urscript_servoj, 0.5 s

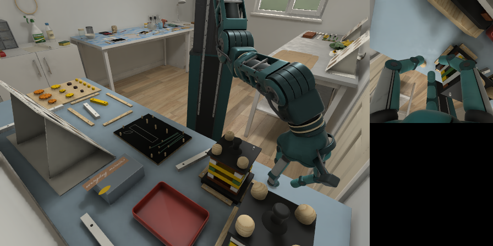R joints -23 36 62 30 -74 130, 545 255 125, -5 -2 -100, -31 -95 4, 35, tips 0 -26 152, 23 13 152, -22 13 153. Torso joints 798. Base. Camera 900 75 501, -80 -16 -58, -23 97 3
servoj([-0.4001, 0.6302, 1.0759, 0.5283, -1.2965, 2.2686])
rq_move(194)
set_thumb([0.000, -0.026, 0.152])
set_index([0.023, 0.013, 0.152])
set_middle([-0.022, 0.013, 0.153])
set_torso([0.798])
set_base([0.000, 0.000, 0.0000])

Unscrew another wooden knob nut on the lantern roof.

servoj([-0.3021, 0.5339, 1.4876, 0.1986, -1.4670, 2.8725])
set_base([0.000, 0.000, 0.0004])
